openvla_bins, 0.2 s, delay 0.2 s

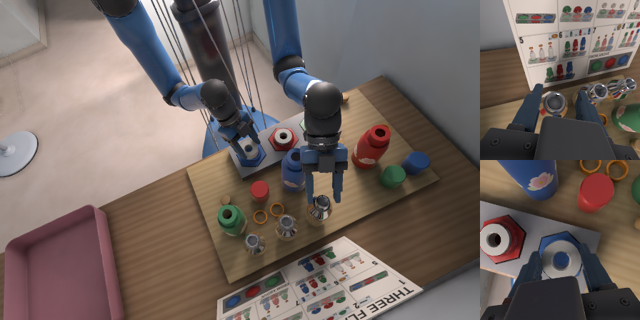R 30 -40 823, 44 61 65, -64 72 -24, 57. L 196 86 599, 11 95 31, -99 7 14, 51. Base. Camera 829, -15 -43 -89

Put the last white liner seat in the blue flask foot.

128 128 128 128 128 128 147 128 128 128 128 128 128 138 128 128 128
